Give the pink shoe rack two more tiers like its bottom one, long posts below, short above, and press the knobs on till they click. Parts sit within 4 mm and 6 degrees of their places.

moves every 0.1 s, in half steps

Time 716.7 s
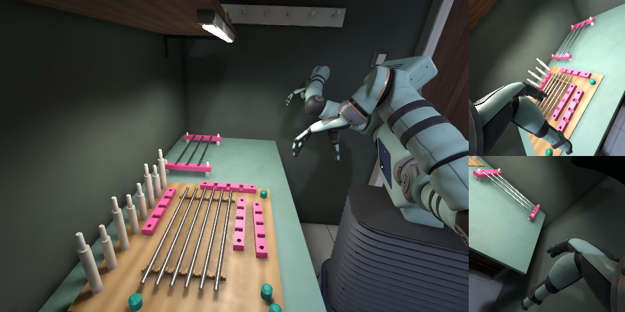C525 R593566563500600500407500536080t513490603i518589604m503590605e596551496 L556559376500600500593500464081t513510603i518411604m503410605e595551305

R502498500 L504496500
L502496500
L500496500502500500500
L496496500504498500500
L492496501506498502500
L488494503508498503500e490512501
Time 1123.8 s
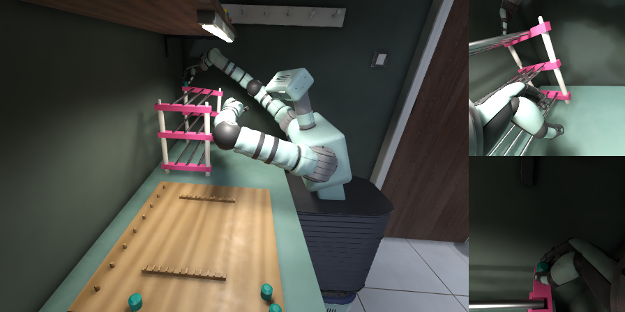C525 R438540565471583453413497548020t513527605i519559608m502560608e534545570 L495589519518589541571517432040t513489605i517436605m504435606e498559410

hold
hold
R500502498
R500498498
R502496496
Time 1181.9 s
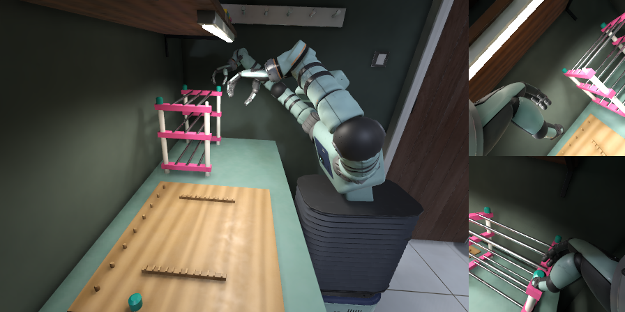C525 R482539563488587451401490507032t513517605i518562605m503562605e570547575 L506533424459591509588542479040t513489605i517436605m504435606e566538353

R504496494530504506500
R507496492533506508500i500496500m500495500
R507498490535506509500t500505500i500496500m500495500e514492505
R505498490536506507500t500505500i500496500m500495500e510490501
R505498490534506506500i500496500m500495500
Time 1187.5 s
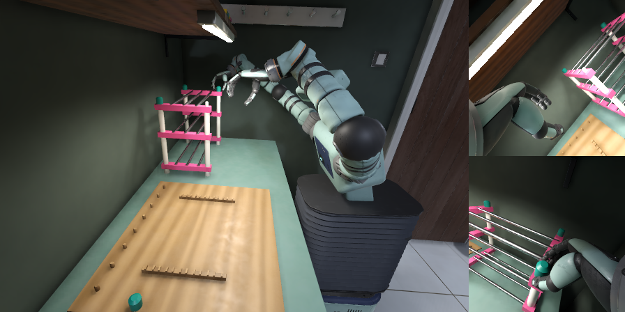C525 R482546563490585449401492506031t513518605i519562606m503562606e572550579 L506533424459591509588542479040t513489605i517436605m504435606e566538352

Rt501508500
Rt501506499i500497500m500497500
Rt501508499m500497501
Rt500508499i500497501
Rt500509498i500497500
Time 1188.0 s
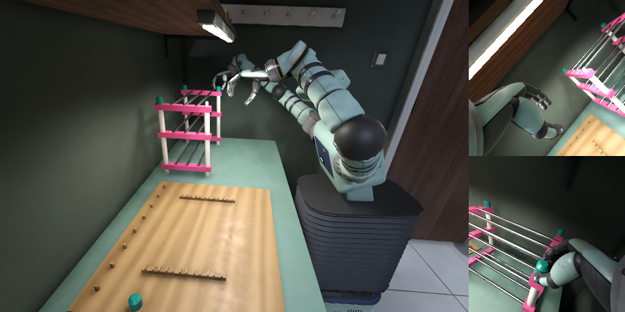C525 R482546563490585449401492506022t514524605i519559607m503560607e572550579 L506533424459591509588542479040t513489605i517436605m504435606e566538352

hold
Rt500506499i499495500
Rt499505499i499496500
Ri499497500
R500498498t498503499
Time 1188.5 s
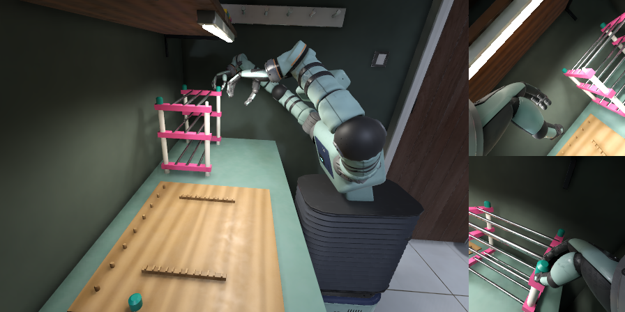C525 R482546563490585449401491506020t513525605i518557607m503559607e572550579 L506533424459591509588542479040t513489605i517436605m504435606e566538352

Rt498502499
R502496498t498501499
R502492498
Rt500504499
Rt501506499
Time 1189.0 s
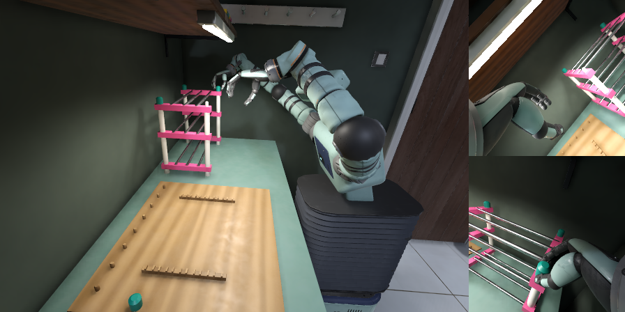C525 R482546563490586449400492506022t511524605i518557607m503559607e571550578 L505533424459591509588542479040t513489605i517436605m504435606e566538352

Rt501507499i499497500m500499500
Rt502508499
L502498498
hold
hold
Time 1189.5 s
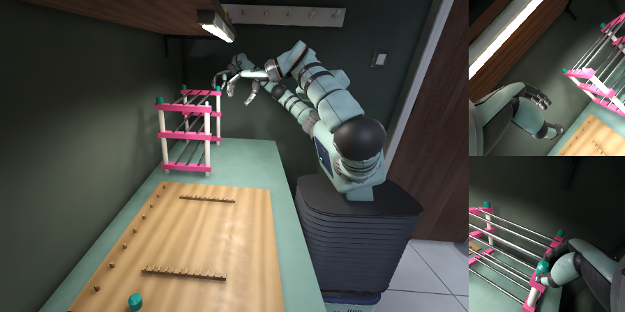C525 R482545563490586449400492506020t511525605i517558608m503559607e571550578 L506533424459591509588542479040t513489605i517436605m504435606e566538352

R502502498
R502506498
hold
R502502500t500500499
Rt500499499
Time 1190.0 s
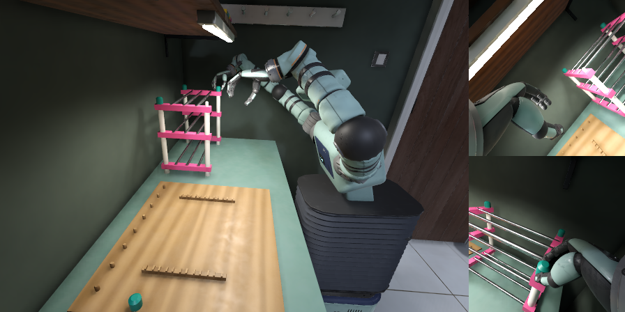C525 R482546562490585449401492506020t512525605i517558608m503559607e571550578 L506533424459591509588542479040t513489605i517436605m504435606e566538352

Rt500498499
Rt500496499i500504500m500504500
Rt499492500i500503500m500503500
Rt499491500m500503499
Rt499491500i500503500m500503500
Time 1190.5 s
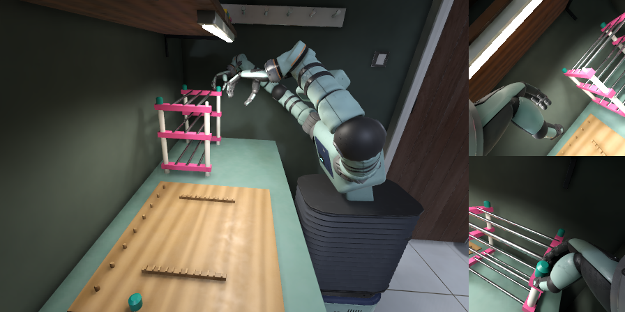C525 R482546563490585449401492506030t511517605i517559608m503559606e571551578 L506533424459591509588542479040t513489605i517436605m504435606e566538352

Rt499493500m500504500
Ri500503500m500505501
Rm500506501
Rm499506501
Rm499506501
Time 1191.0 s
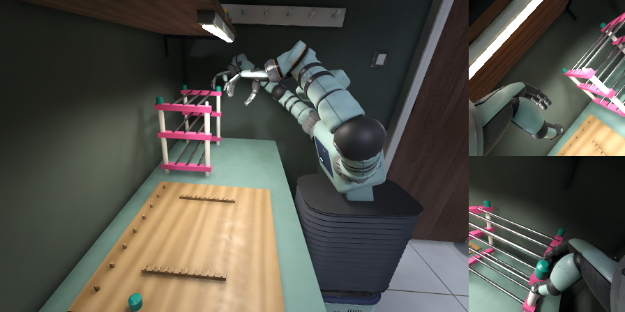C525 R482546563490585449401492506040t510510605i517563608m503564606e572551578 L506533424459591509588542479040t513489605i517436605m504435606e566538352

Rm498505501
Rm498503501
Rm499500501
Rm500498501
Rm501497501
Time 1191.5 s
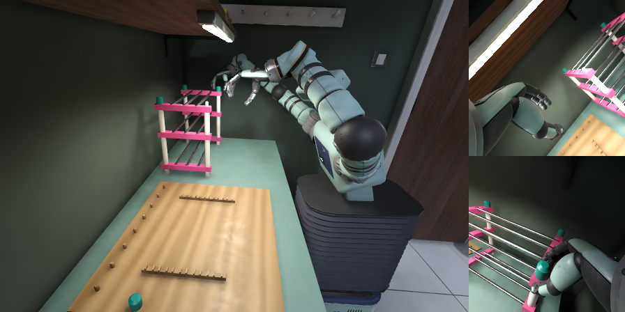C525 R482546563490585449401492506041t510510605i517563608m502564607e572550578 L506533424459591509588542479040t513489605i517436605m504435606e566538352

Rm501497501
hold
hold
Rm500499500
R503498490 L499504492t500498500i500501500
R502494478 L490516475498498500500t500492499i500505499m500503499
